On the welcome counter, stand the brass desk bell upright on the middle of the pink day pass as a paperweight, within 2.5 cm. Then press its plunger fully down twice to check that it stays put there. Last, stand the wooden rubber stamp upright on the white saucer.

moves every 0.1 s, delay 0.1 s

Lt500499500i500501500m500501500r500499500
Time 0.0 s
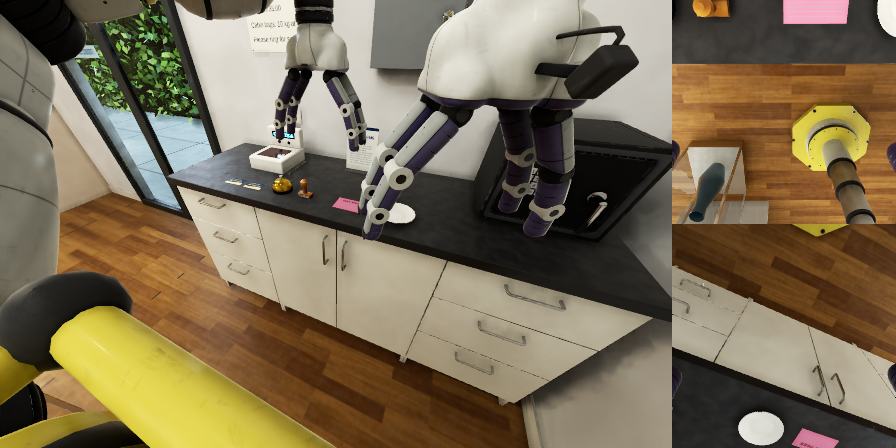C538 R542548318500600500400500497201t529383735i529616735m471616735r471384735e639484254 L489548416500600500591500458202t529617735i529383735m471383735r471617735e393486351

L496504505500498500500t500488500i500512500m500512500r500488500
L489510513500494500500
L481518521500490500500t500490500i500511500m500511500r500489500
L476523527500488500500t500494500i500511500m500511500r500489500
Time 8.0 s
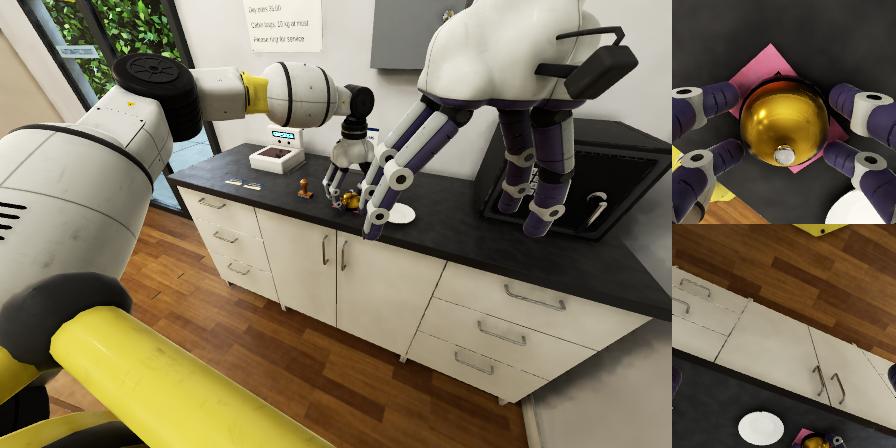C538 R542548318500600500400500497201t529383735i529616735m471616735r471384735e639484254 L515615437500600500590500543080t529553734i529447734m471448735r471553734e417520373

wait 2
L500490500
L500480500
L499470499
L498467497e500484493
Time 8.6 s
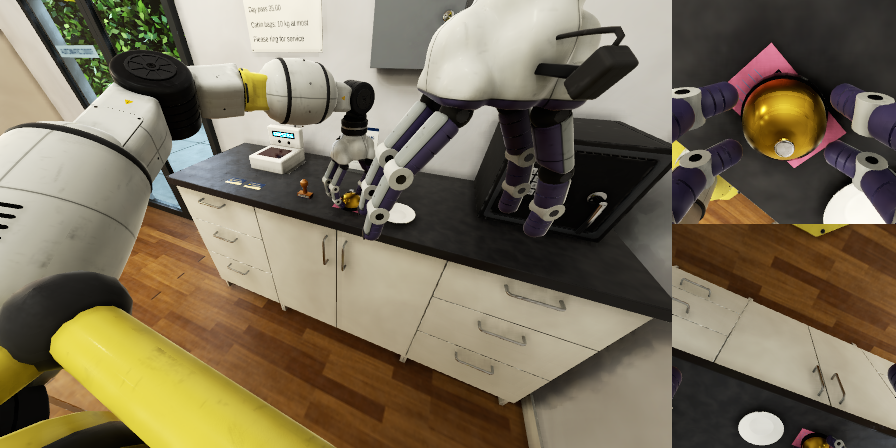C538 R542548318500600500400500497201t529383735i529616735m471616735r471384735e639484254 L515610437500600500590500543081t529553734i529447734m471447735r471553734e417518372

L493466491
L488470483
L484481478
L483492478
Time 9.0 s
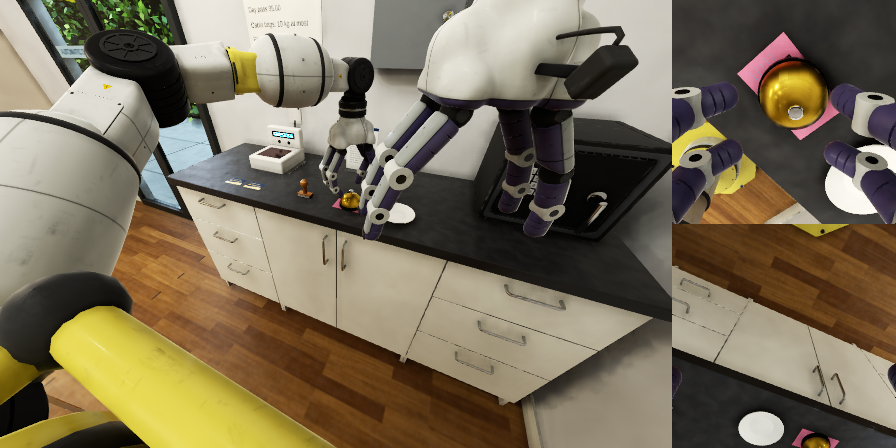C538 R542548318500600500400500497201t529383735i529616735m471616735r471384735e639484254 L513597433500600501590500543081t530553734i529447734m471447735r471553734e413511369

L487500482
L490501487
L495501493
hold
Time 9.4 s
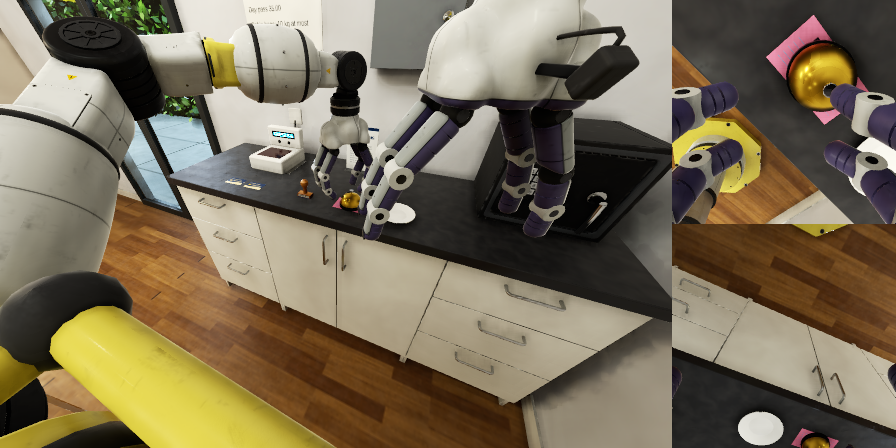C538 R542548318500600500400500497201t529383735i529616735m471616735r471384735e639484254 L507595425500600501590499543081t530553734i529447734m471447735r471553734e403508367

L500501500
hold
L500501500
L499506500
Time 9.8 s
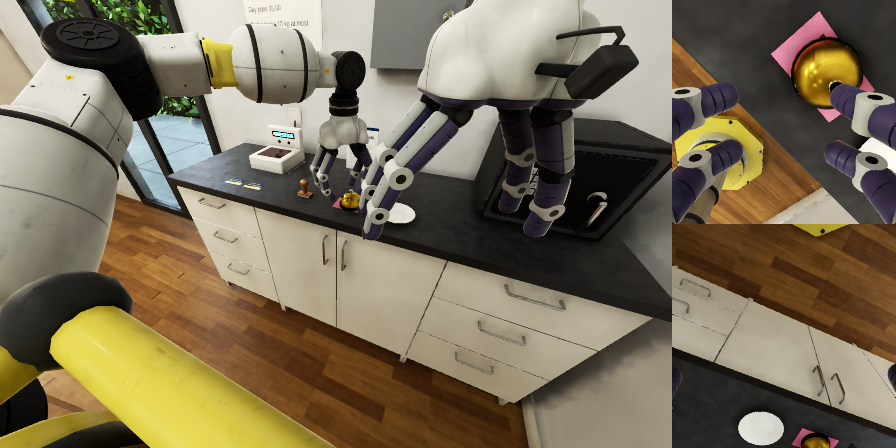C538 R542548318500600500400500497201t529383735i529616735m471616735r471384735e639484254 L506595425500600500590500543081t530553734i529447734m471447735r471553734e403508367

L498511500
L498513500e498502501
L500512500e499501500
L501510499
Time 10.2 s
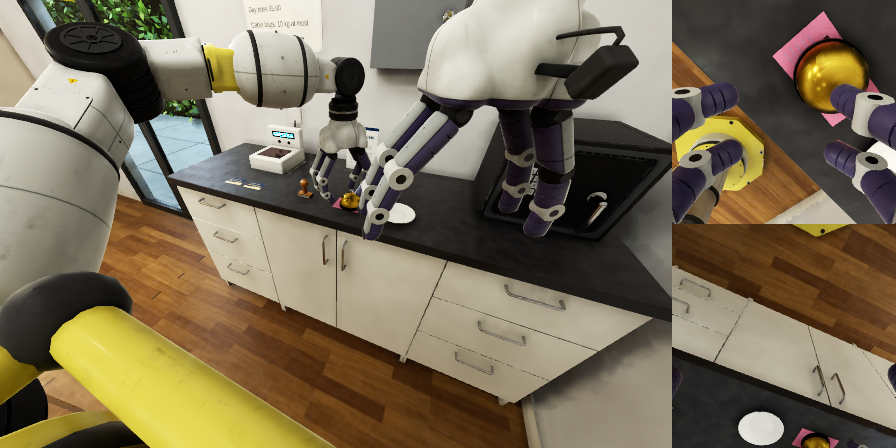C538 R542548318500600500400500497201t529383735i529616735m471616735r471384735e639484254 L506599425500600500590500543081t530553734i529447734m471447735r471553734e403510368

L500510499t500500501
L499507500
L499505500
L499499501t500501501
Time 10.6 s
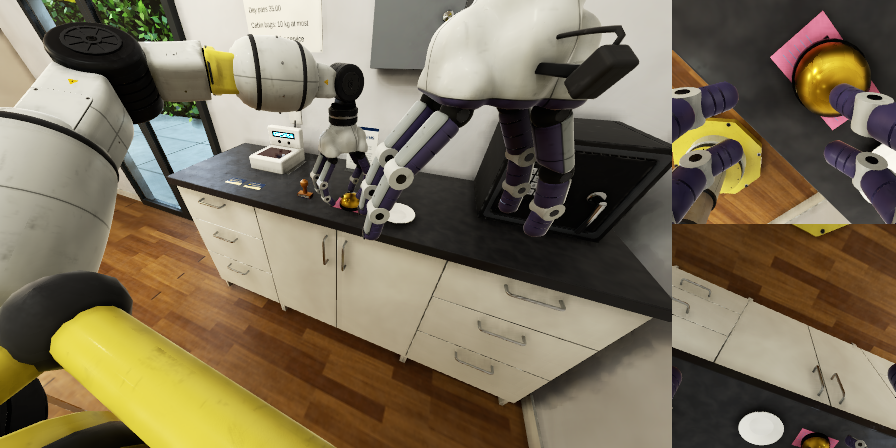C538 R542548318500600500400500497201t529383735i529616735m471616735r471384735e639484254 L506601425501600501590499543080t530552734i529447734m471447735r471553734e402510368

L499493501
L499488500
L500488500
L500493500
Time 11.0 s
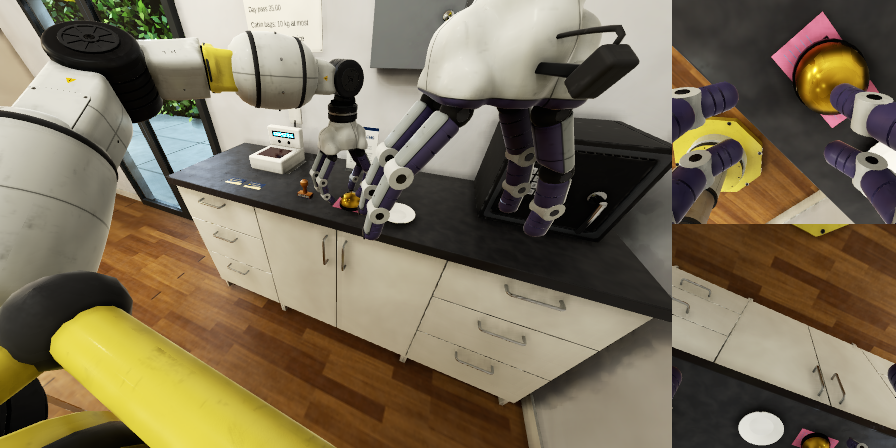C538 R542548318500600500400500497201t529383735i529616735m471616735r471384735e639484254 L506598425501600500590499543081t530553735i529447734m471447735r471553734e402509368

L501499500
L500506500
L500511500
L500514500
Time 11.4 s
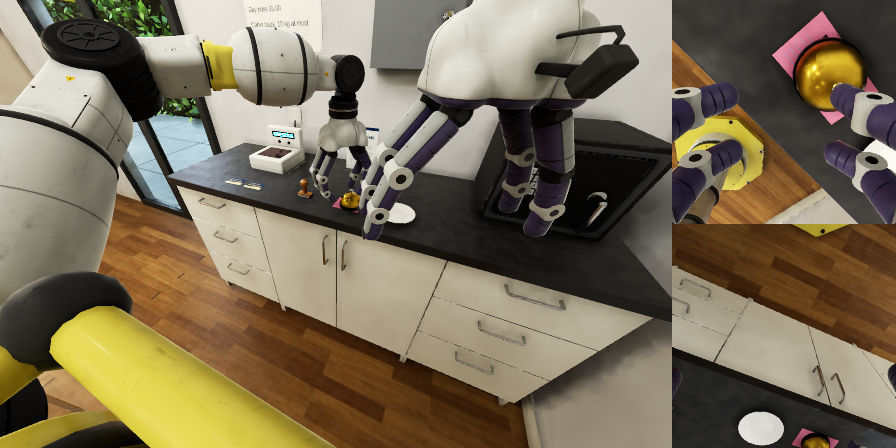C538 R542548318500600500400500497201t529383735i529616735m471616735r471384735e639484254 L506597425500600500590500543081t530553735i529447734m471447735r471553734e403509368

L500513500
L500508500t500500499
L499507500t500501500
hold
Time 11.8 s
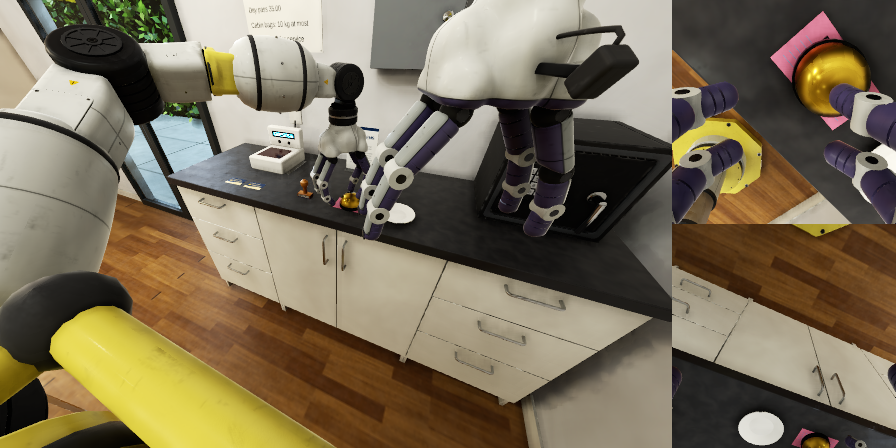C538 R542548318500600500400500497201t529383735i529616735m471616735r471384735e639484255 L506601425501600501590499543080t530552734i529447734m471447735r471553734e402510369

hold
L497495501t500502501
L494486503t500496501i500506500m500506500r500495500
L486478510t500489500i500512500m500512500r500489500e498492496
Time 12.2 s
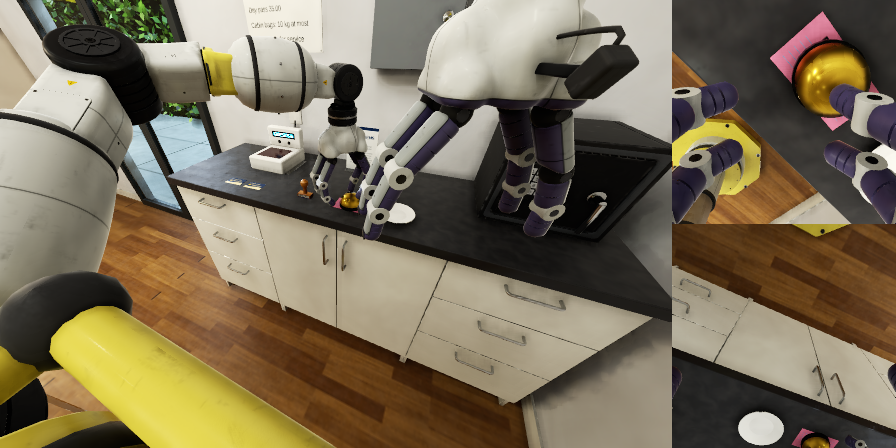C538 R542548318500600500400500497201t529383735i529616735m471616735r471384735e639484254 L506601425501600501591499542081t529553734i529447734m471447735r471553734e401510368

L476476516t500488500i500512500m500512500r500489500
L466483523t500498500i500502500m500502500r500498500
L458494529t500493498i500509498m500510498r500490498
L455501531t500498500i500502500m500503500r500498500e479507499
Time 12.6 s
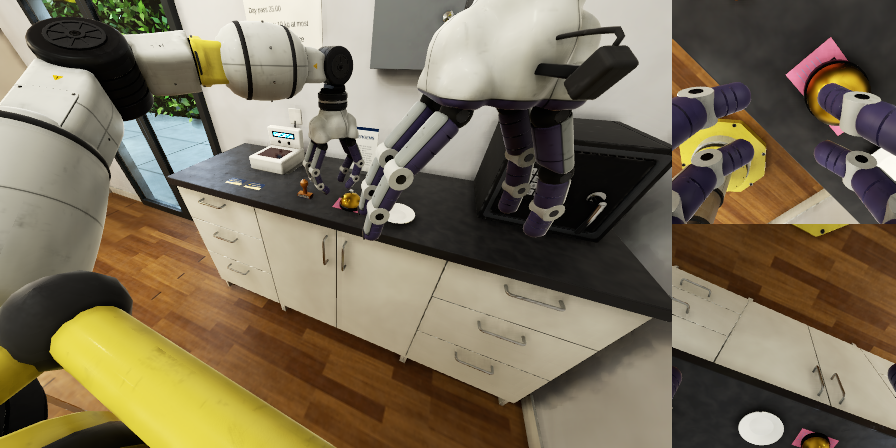C538 R542548318500600500400500497201t529383735i529616735m471616735r471384735e639484254 L497592431500600500591499542059t529542735i529458734m471458735r471543734e397509367

L457502529t500491499i500511498m500511498r500489498e481506499
L463501525t500500501i500499501m500499501r500500501e485505499
L469500522t500496499i500506499m500506499r500494499
L476501517t500503500i500496501m500496501r500503501
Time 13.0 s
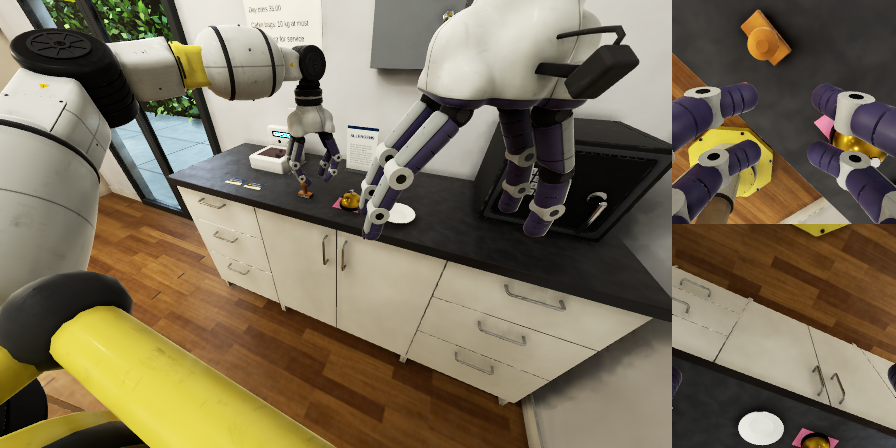C538 R542548318500600500400500497201t529383735i529616735m471616735r471384735e639484254 L479592443501600499591499542046t529536734i529465733m471466733r471535733e389512367

L483501512t500502501i500497501r500503501
L492501505t500503501
hold
L500500500
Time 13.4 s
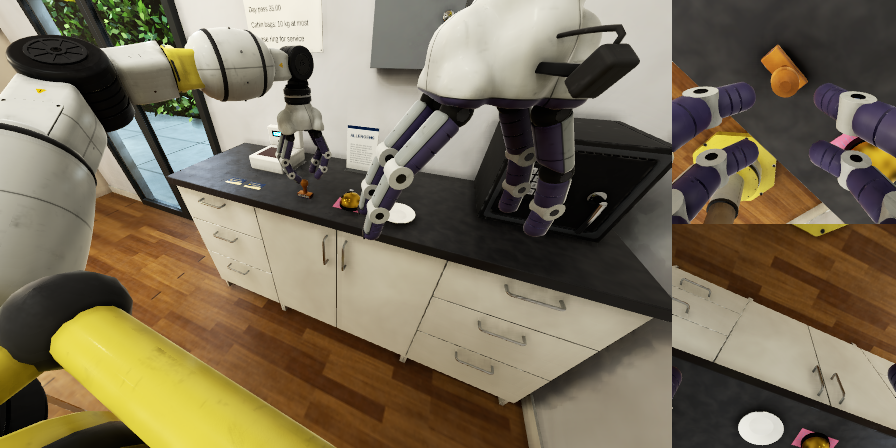C538 R542548318500600500400500497201t529383735i529616735m471616735r471384735e639484254 L471592448501600499591500543051t529539735i529462734m471462734r471538734e386514367

hold
L500502500
L500514500
L501527500
